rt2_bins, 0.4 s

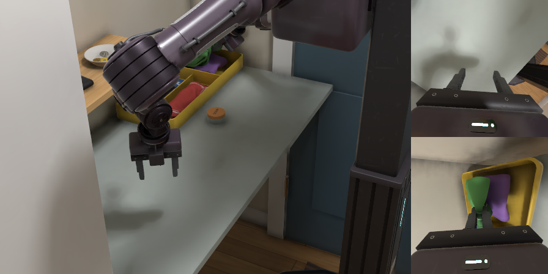R 598 -483 95, 71 -5 -71, -71 0 -71, 10. L 345 232 143, 15 -21 -97, -82 -57 0, 65. Base. Camera -323 1167 995, 42 -72 -55, -88 -48 -3

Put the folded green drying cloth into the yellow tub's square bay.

0 116 128 108 128 128 128 236 128 128 128 128 128 128 104 128 128 128
